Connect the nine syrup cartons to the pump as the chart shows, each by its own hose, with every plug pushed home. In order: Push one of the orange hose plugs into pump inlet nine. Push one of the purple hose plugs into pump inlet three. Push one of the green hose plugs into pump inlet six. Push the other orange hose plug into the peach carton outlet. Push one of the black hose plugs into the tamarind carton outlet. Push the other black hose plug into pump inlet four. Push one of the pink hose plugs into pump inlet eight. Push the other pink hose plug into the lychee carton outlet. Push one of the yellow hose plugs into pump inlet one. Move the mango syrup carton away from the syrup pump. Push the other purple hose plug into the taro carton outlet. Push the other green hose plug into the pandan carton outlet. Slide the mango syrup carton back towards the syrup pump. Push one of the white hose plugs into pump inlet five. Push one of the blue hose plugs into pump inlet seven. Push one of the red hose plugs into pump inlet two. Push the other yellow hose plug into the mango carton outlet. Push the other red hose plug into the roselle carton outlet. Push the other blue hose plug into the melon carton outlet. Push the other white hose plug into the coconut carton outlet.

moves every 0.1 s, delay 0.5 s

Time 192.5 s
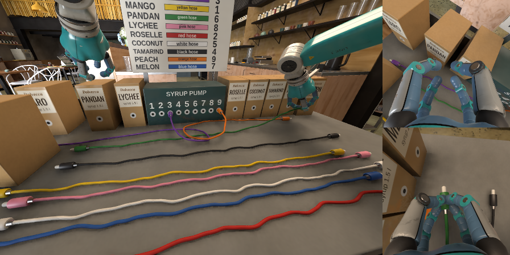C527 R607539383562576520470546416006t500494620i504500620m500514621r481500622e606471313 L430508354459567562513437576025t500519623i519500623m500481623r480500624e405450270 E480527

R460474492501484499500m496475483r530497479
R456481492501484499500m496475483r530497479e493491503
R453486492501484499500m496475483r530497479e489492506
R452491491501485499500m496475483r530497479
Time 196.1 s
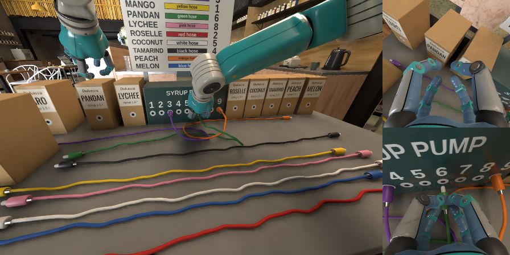C527 R502546377496569572573551455006t500494620i504500620m500514622r482500621e570479326 L430507354459567562513437576025t500519623i519500623m500481623r480500624e405450270 E480527

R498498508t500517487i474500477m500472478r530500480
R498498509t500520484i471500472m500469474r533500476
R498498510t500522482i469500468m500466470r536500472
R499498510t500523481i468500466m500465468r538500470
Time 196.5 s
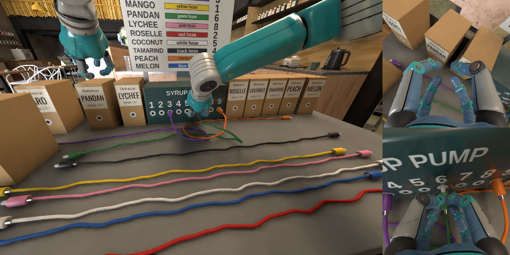C527 R502546380497570572573551453006t500494620i503500620m500514622r481500621e568479326 L430507354459567562513437576025t500519623i519500623m500481623r480500624e405450270 E480527

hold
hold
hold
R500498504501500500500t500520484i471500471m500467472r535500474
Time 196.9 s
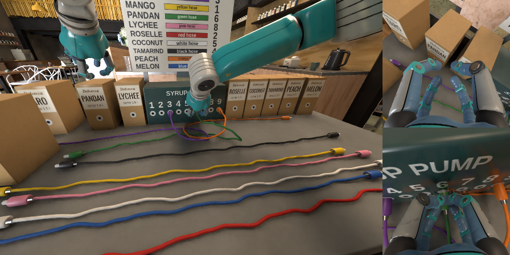C527 R502546382498570571573550453006t500494620i503500620m500514621r481500621e567479326 L430507354459566562513436576025t500519623i519500623m500481623r480500624e404450270 E480527

R500498502t500508493i485500487m500479486r524500487
R500498501t500492502i507500501m500498499r506500499
R500498500t500487504i516500504m500505502r499500502
R501498499i515500504m500506502
R501499498t500493502
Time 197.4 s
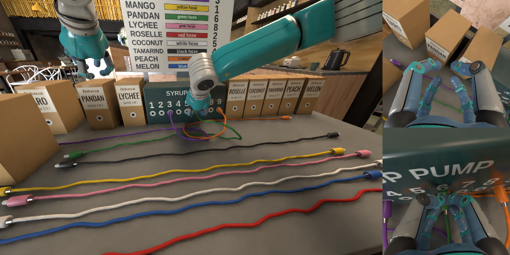C527 R501546383497570571573550453006t500495620i503500620m500514621r481500621e566480326 L430507354459566562513436576025t500519623i519500623m500481623r480500624e404450271 E480527

R501500495t500495501m500504501
R502499492
R503496487m500501500r502500500
R504492481m500499500
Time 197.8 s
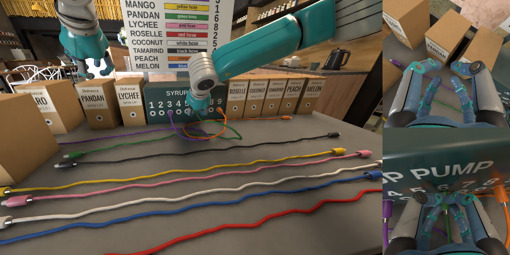C527 R501546383497570572573550453015t500488621i509500621m500516622r480500623e567479326 L430507354459567562513436576025t500519623i519500623m500481623r480500624e405450270 E480527

R504485476t500501500r501500500
R504480475
R503486484
R502495494
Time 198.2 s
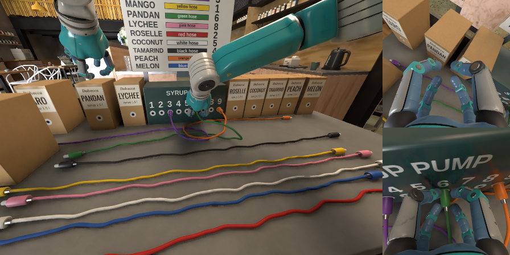C527 R502546381497570572573551454027t500481623i519500624m500521624r479500624e567479326 L430507354459567562513437576025t500519623i519500623m500481623r480500624e405450270 E480527

hold
R500499499
R501498498500501500500t500496500i503500500m500503500r496500500
R509495491500505500500i504500500e503495500
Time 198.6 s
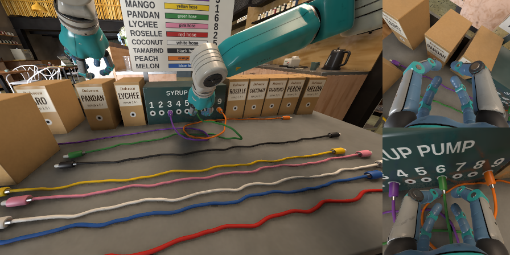C527 R503540371497569572573551454026t500481623i519500624m500520624r481500623e572476326 L430507354459567562513437576025t500519623i519500623m500481623r480500624e405450270 E480527

R520492485499510501500
R531491485499515501500
R539492488499518501500
R544495495499519502500
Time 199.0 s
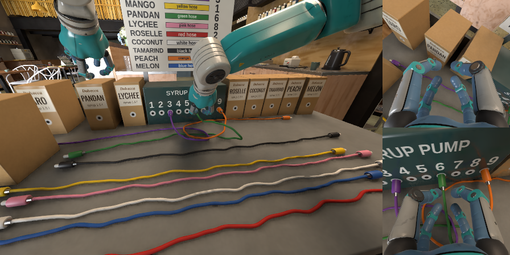C527 R504540370498570572573551453026t500481623i519500624m500520624r481500623e572476326 L430507354459567562513437576025t500519623i519500623m500481623r480500624e405450270 E480527

R547498502499519502500
R549499505499519502500e525495493
R549498506499519501500
R549498508499519501500
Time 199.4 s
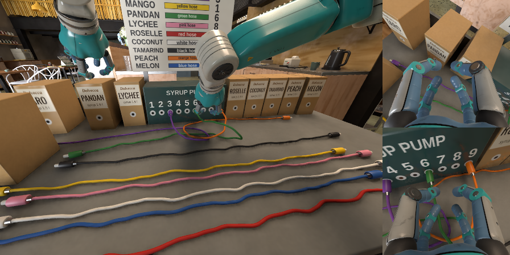C527 R512537365507570571565551443032t500477623i523500624m500523624r477500623e576473325 L430507354459567562513437576025t500519623i519500623m500481623r480500624e405450270 E480527

R549499510499519502500
R549499512500519502500
R548498513500519502500
R548498513500519502500
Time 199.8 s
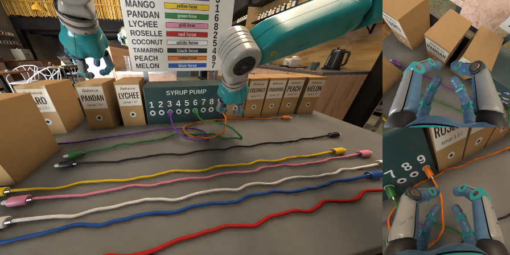C527 R533537365524572565545552427032t500477623i523500624m500523624r477500623e587472323 L430507354459567562513437576025t500519623i519500623m500481623r480500624e405450270 E480527

R547499515500519502500e513495493
R545501517500519502500
R541504519500519502500
R536510522500518502500
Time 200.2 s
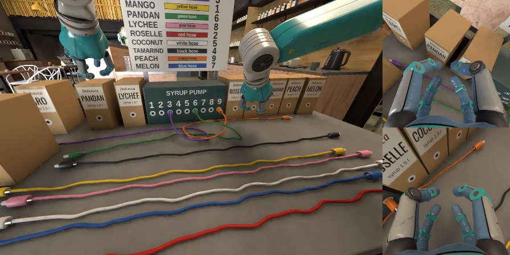C527 R554537369540573555520552417032t500477623i523500624m500523624r477500623e597471319 L430507354459567562513437576025t500519623i519500623m500481623r480500624e405450270 E480527

R529515525500518502500
R520517524501516501500
R512516520501512501500
R506509511501506500500
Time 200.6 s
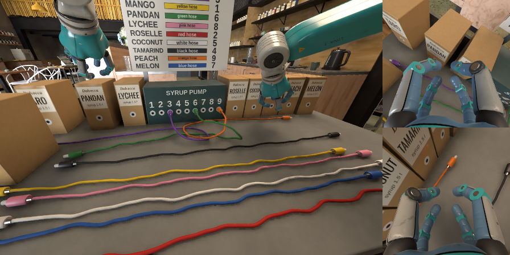C527 R575537376552575541494552415032t500477623i523500624m500523624r477500623e603470316 L430507354459567562513437576025t500519623i519500623m500481623r480500624e405450270 E480527

hold
R501498499500500500500
hold
hold
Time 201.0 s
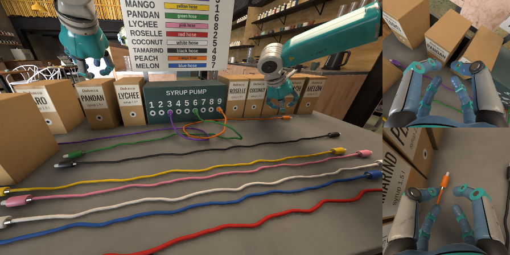C527 R589545387560576525468551420032t500477623i523500624m500523624r477500623e595478319 L430507354459567562513437576025t500519623i519500623m500481623r480500624e405450270 E480527

R509504502501503500500
R518509505501506500500
R520512505500507500500
R518512504500506500500
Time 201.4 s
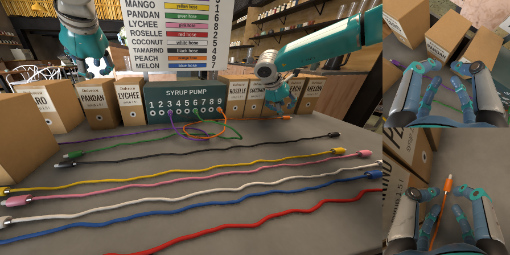C527 R590546389560576523465551421032t500477623i523500624m500523624r477500623e594479320 L430507354459567562513436576025t500519623i519500623m500481623r480500624e405450270 E480527

R512511503500504500500
R506510501500502500500
R502509499
R500509499
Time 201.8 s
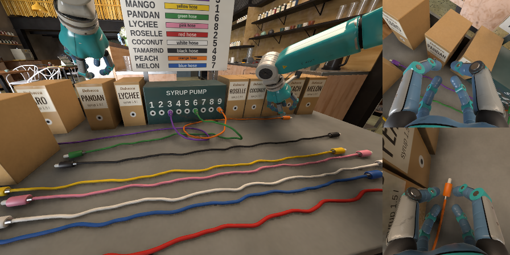C527 R595549390561576520461552424032t500477623i523500624m500523624r477500623e592482320 L430507354459567562513437576025t500519623i519500623m500481623r480500624e404450270 E480527

R500505499
hold
Rm500504501
Rm500505502
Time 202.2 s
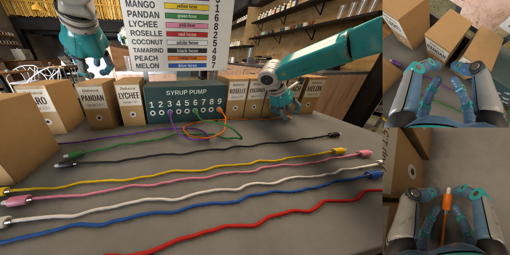C527 R599554392562576516457551426032t500477623i523500624m500523624r477500623e590485320 L430507354459567562513437576025t500519623i519500623m500481623r480500624e405450270 E480527

Rt500505500i495500500m500499502r505500500
Rt500506500i494500500m500498502
Rt500506500i494500500m500502501r501500500
Rt500506499i494500499
